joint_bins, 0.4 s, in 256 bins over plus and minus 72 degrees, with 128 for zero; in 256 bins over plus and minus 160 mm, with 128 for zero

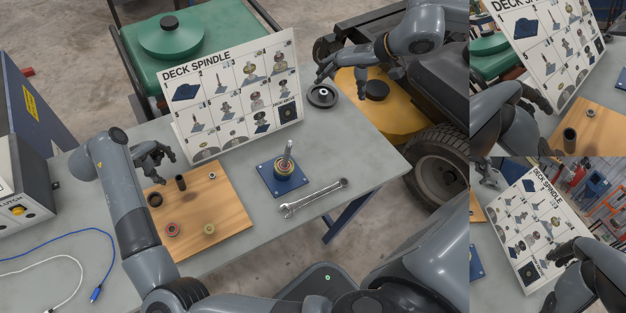R joints 36 93 -26 123 -96 60 -155, 481 -199 247, 1 0 -100, 94 35 1, 96, tips 17 -13 122, 29 106 123, 6 107 125, -18 107 121. L joints 43 49 -25 69 95 -82 -22, 623 273 107, -36 -27 -89, -71 70 8, 35, tips 16 -11 123, 27 -81 125, 6 -44 75, -13 -40 66. Torso joints 728. Base. Camera 183 351 822, 43 -30 -85, -59 -81 -1

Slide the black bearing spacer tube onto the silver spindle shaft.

128 128 128 128 128 128 128 255 128 128 128 128 128 128 128 128 128 128 128 128 123 129 128 135 128 131 130 83 128 126 128 127 131 128 128 128 128 128 128 128 128 128 128 128
